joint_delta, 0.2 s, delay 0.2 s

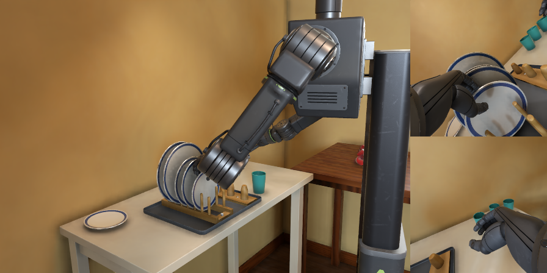R joints -35 61 -4 99 128 19 3, 421 -449 961, 67 46 -57, 57 -82 0, 18, tips 12 24 104, 18 55 105, 4 55 105, -11 55 102, -23 57 92. L joints 35 15 -85 95 -22 -54 75, 452 -106 951, 37 -20 -91, -80 43 -42, 17, tips 13 -25 104, 17 -54 105, 4 -54 105, -10 -54 102, -23 -55 92. Torso joints 909. Base. Camera -49 1054 1386, 38 -89 -23, -92 -39 -3

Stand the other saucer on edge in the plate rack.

R500500500500500500500501t500500500m500499499l500500500 L512509507543528470475501t499500500i500500501m500500500r500500500l500500500 B500500500
